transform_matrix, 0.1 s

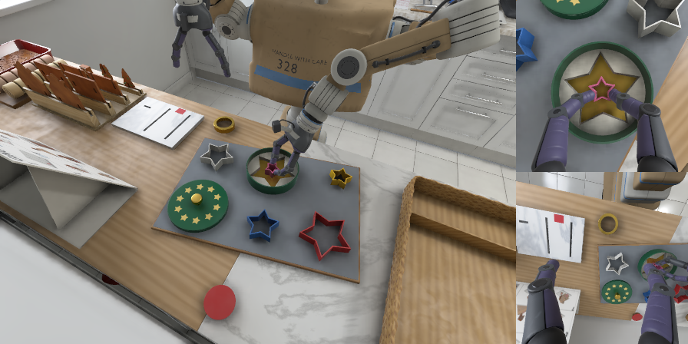R 324 -251 1099, 0 0 -100, 0 100 0, 126, tips 0 -74 146, 0 74 147. L 423 -6 900, 27 -39 -88, -82 -58 1, 18, tips 0 18 146, 0 -17 146. Base. Camera 877 85 1427, -61 -19 -77, -31 95 1
right matrix: -1.000 0.001 -0.003 0.324 0.001 1.000 0.001 -0.251 0.003 0.001 -1.000 1.099; gripper: 0.126; thumb: 0.000 -0.074 0.146; index: 0.000 0.074 0.147
left matrix: 0.511 -0.817 0.265 0.423 -0.720 -0.576 -0.386 -0.006 0.469 0.006 -0.883 0.900; gripper: 0.018; thumb: 0.000 0.018 0.146; index: 0.000 -0.017 0.146
base: 0.000 0.000 0.000

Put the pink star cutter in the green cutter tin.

right matrix: -1.000 0.001 -0.002 0.324 0.001 1.000 0.000 -0.251 0.002 0.000 -1.000 1.099
left matrix: 0.512 -0.817 0.265 0.423 -0.721 -0.576 -0.386 -0.005 0.468 0.006 -0.884 0.899; gripper: 0.004; thumb: 0.000 0.009 0.142; index: 0.000 -0.003 0.141
